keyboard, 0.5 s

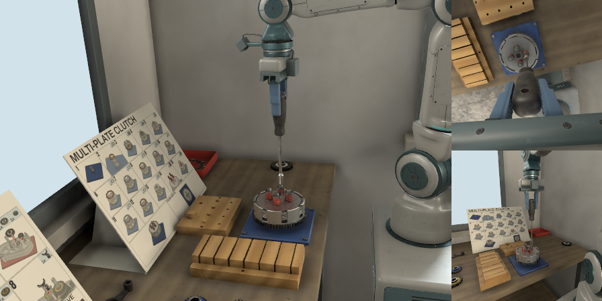R 107 287 1021, 1 100 0, 43 -1 90, 32. Base. Camera 1402, -2 35 94, 100 6 0

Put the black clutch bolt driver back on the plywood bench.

> a9 r5 s5 q20 x11
